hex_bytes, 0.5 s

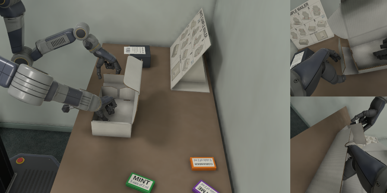R -116 878 953, 43 90 1, 7 -4 100, 48, tips 13 17 124, 21 79 124, 6 83 125, -10 41 65, -21 39 58. L -140 808 1159, -1 97 -25, -98 -5 -17, 57, tips 15 -11 124, 24 -83 125, 6 -82 126, -10 -40 66, -21 -39 60. Base. Camera 895, 3 62 78, 100 -4 0

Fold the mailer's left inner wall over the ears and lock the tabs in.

8008008008008008006AC8008008008008008008008008008008008008008008008627F07C38557DFC9F6D28008008008028147F8800800800800800800800800800800800800
